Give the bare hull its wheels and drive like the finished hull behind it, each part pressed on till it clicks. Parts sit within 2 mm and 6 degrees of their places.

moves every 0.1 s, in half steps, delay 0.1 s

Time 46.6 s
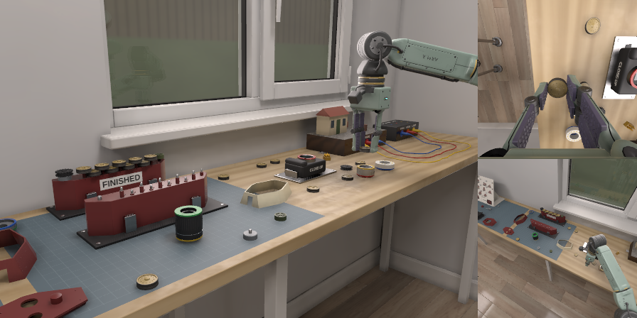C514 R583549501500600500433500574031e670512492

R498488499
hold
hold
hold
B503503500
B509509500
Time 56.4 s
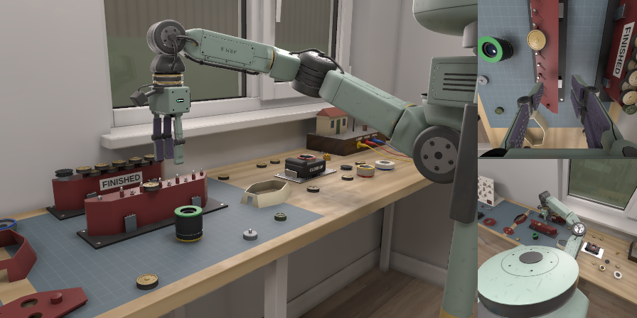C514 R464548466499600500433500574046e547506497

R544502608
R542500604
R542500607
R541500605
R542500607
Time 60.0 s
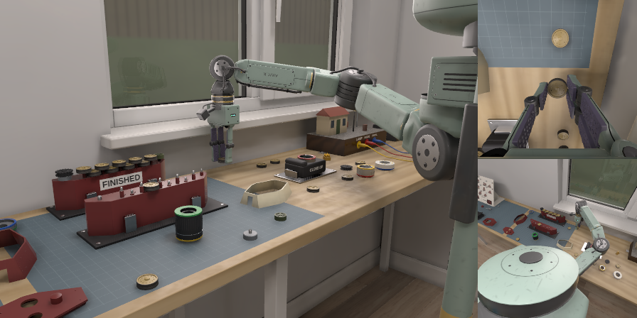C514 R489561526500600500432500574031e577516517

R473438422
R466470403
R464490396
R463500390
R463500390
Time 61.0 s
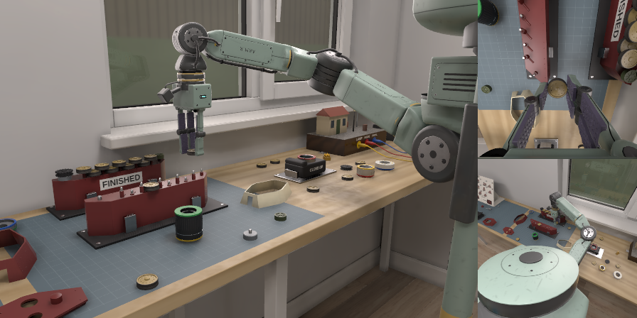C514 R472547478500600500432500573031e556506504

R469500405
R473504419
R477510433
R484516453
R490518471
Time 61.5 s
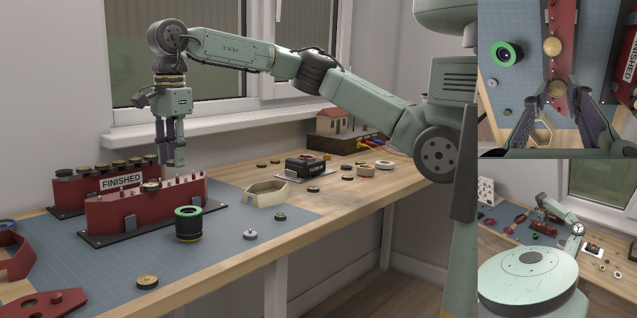C514 R464548455500600500432500574031e544505493

R496514489
R500510497
hold
hold
R499500502
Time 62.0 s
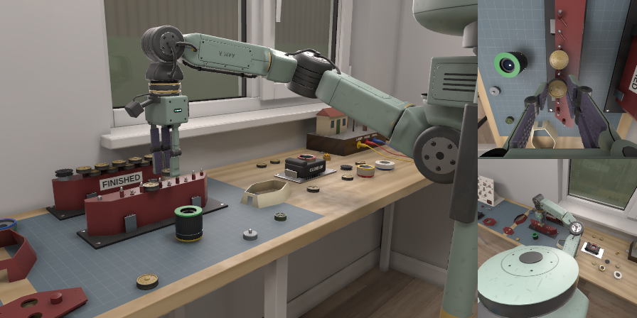C514 R463551451500600500432500573031e542506492

hold
hold
R499500502
R496500502
R496506502
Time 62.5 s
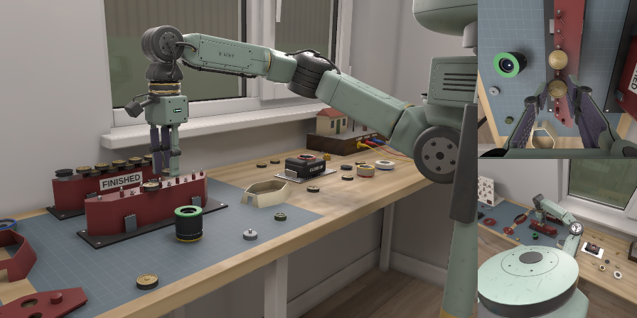C514 R463551451500600500432500574031e542506492

R499512502
R500516500
R500516500
R501512498
R501508498
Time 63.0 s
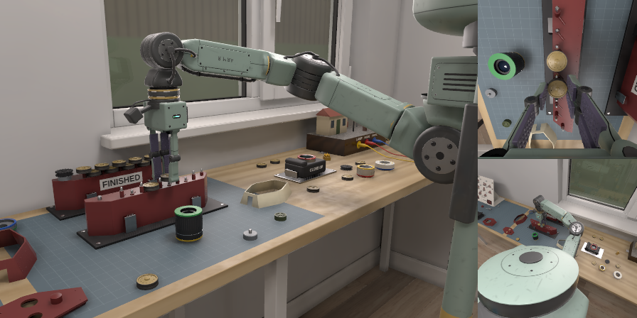C514 R462555451500600500432500573031e541508493

R500506500
R500508500
R500516500
R500524500
R500526500
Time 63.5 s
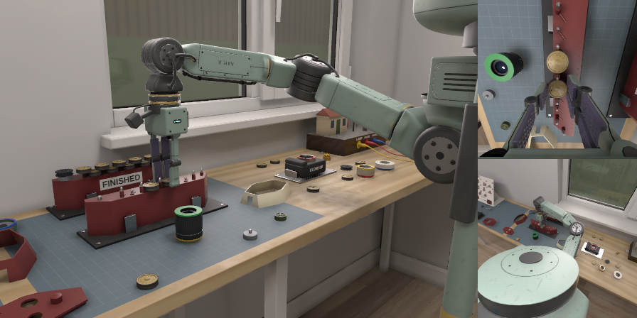C514 R463557451500600500432500573031e541509493

R499532502
R499534502
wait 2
R499520502
R499508502
R499502502
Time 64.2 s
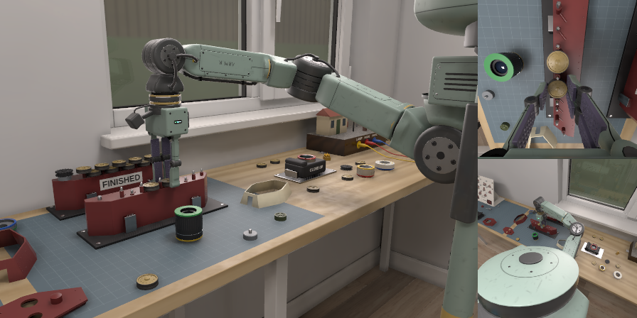C514 R463557451500600500432500573031e542509493

R499496502
hold
hold
R499496502500502500515
hold
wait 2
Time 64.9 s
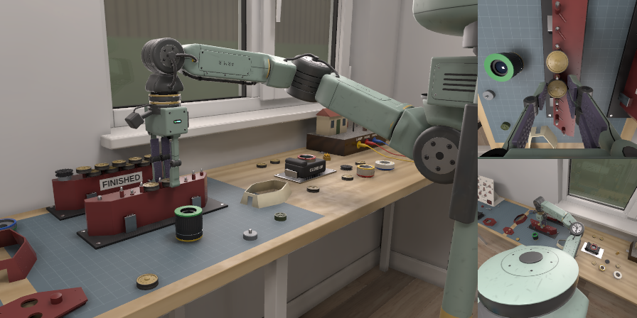C514 R462557452500600500433500574035e542509493

R500500497
hold
R500486500
R503464503
R523454513
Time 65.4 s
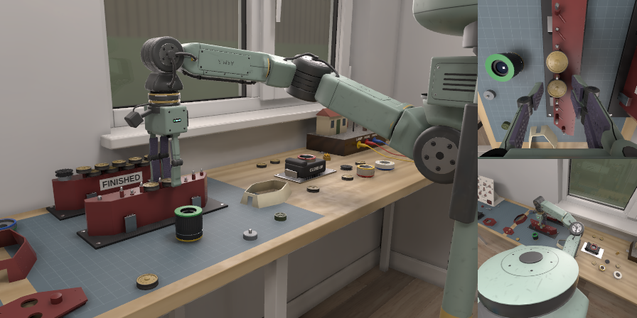C514 R462556451500600500433500574046e542508493

R555464534
R581480553
R593492560
R597498561
R600500561
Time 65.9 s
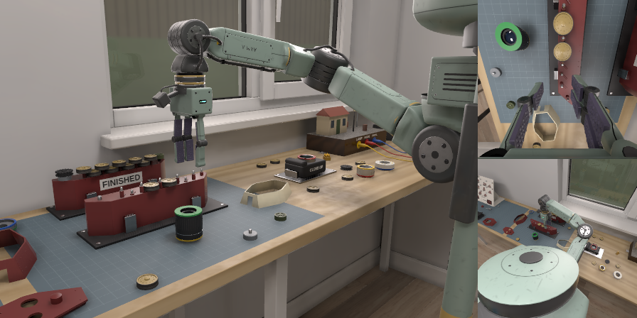C514 R477548461499600500433499574046e556503502

R597500561e595514551
R597502561e597516545
R599502562
R597500561
R597500561
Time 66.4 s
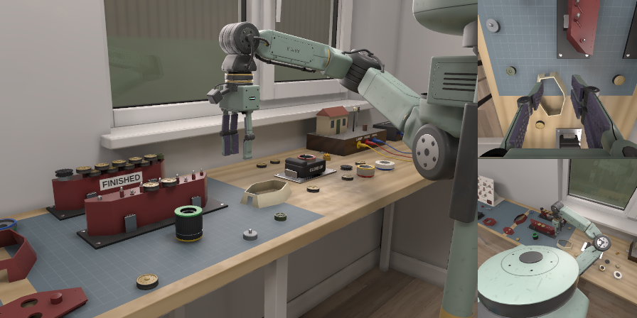C514 R502548476499600500433499574046e582506515

R596502560
R597502561
R597500561
R597500561e617502487
R597502561e614498477
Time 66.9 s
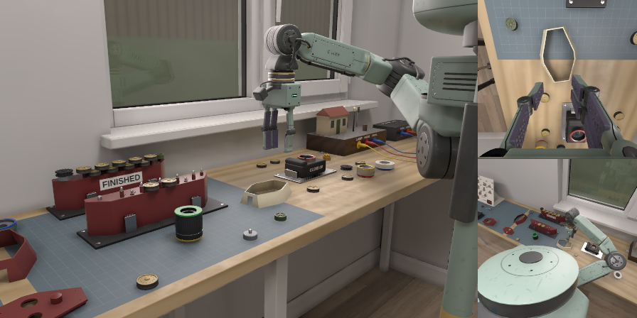C514 R527548492499600500433499574046e611511519

R597500561e615494467
R599500562e610496460
R596500560e598502459
R597500558e596496449
R596504560e588502448
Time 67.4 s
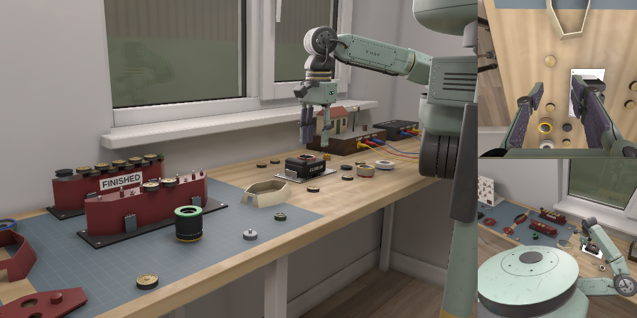C514 R553548508499600500433500574046e640511510

R594510559e578500445
R584534552e567506449
R565564540e553522463
R539584524
R515586510
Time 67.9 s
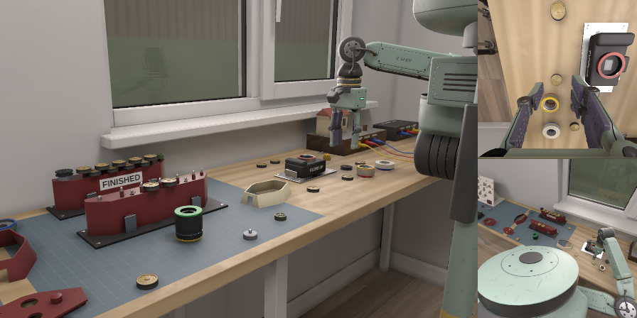C514 R576557522500600500433500574046e662516497

R503574503
R498554499
R500534500
hold
R500502500
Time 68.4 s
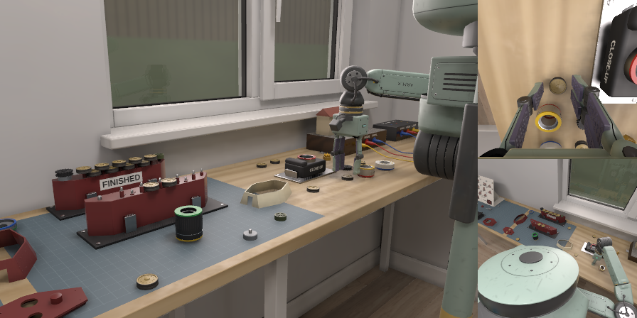C514 R577572523500600500433500574046e663522498

hold
hold
R502500504
R505500507
R505508507
R503516503
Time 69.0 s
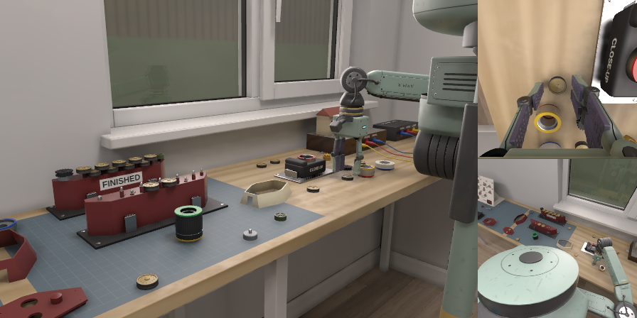C514 R578572523500600500433500574046e664523497

R500522500
R500522500498500499460
R500518500500500500460
R500510500500500500460
R501504498500500500460
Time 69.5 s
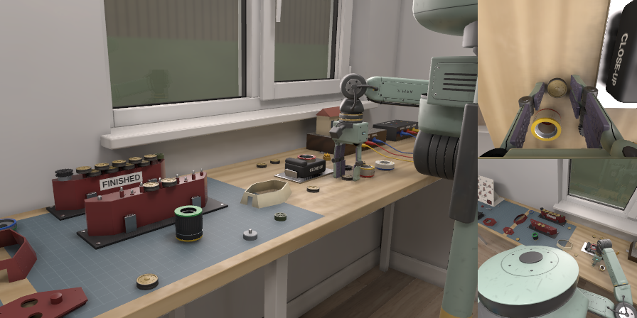C514 R578577524500600500433500574039e664525498

hold
R500504500
hold
R500502500
R500488500
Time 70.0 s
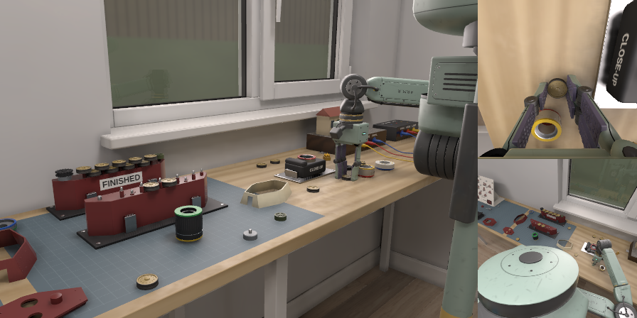C514 R578577524500600500433500574031e664525498

R500470500
R500444500
R498426499
R494406498
R487398494
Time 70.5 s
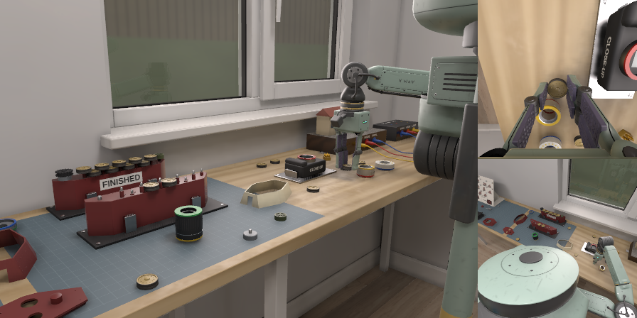C514 R578567524500600500433500574031e663520497

R462412477
R433438459
R414468448
R405488443
R405500443
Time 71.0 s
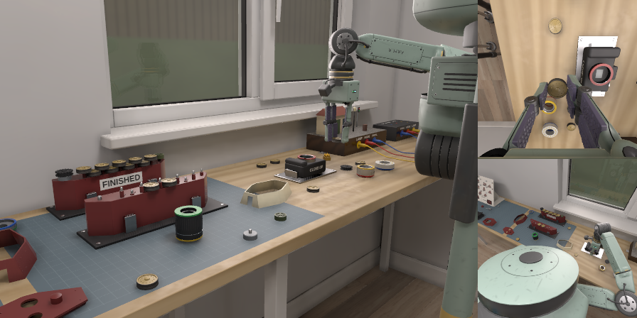C514 R565547516500600500433500574031e652507501

R401502441e410482541
R403502442e405498544
R401502441e398498540
R403500442e393506537
R404500440e392504528
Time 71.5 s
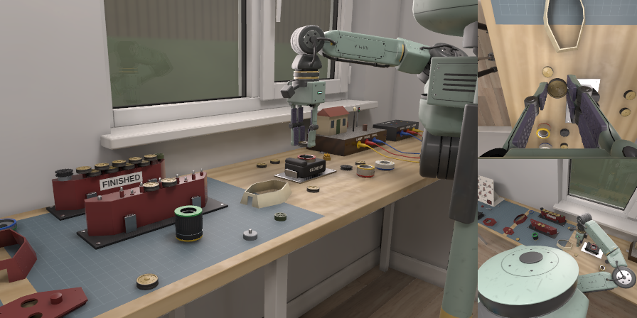C514 R540547501501600500433501574031e628502511

R404502440e389496516
R404500440e385508515
R405500443e384510506
R405502443e391498491
R404500440
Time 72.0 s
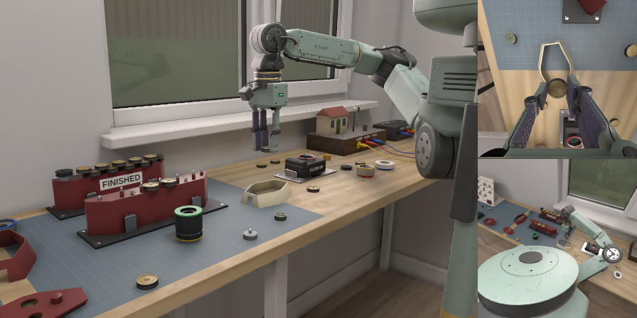C514 R515547485501600500433501574031e598503516

R403498439
R403500442e389508472
R403500445e387524470
R409502447e400518465
R414502448
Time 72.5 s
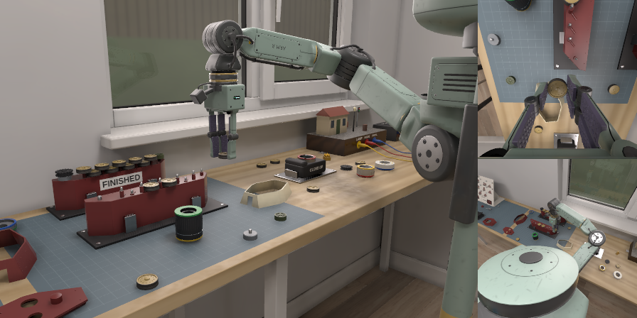C514 R489547470501600500433501574031e569503509

R427506456
R439510464
R459516477
R474518487
R488516496
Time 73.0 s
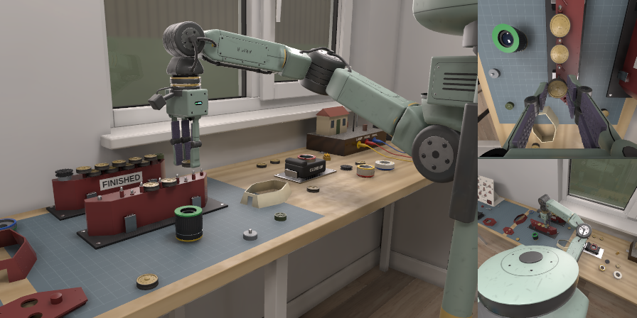C514 R472549459501600500433501574031e551505500

R497510497
R500504500
hold
hold
hold
R502506501
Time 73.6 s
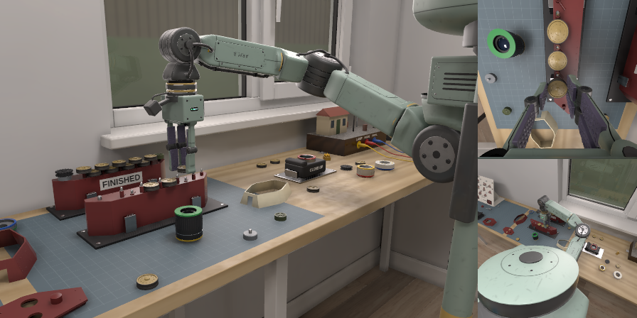C514 R470552458500600500433500574031e549506499

R502512501
R500514503
R500514503
R500512500
R500508500
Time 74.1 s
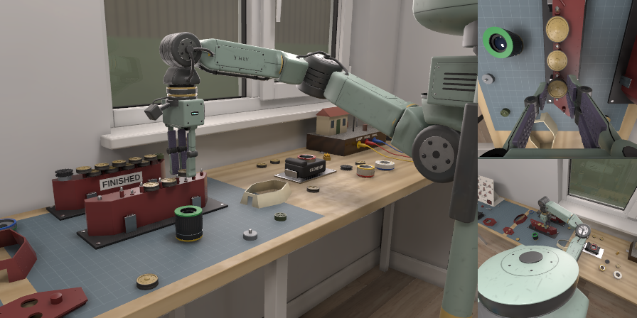C514 R470554459500600500433500574031e550507500

R500506500
R500508500
R500516500
R500522500
R500526500
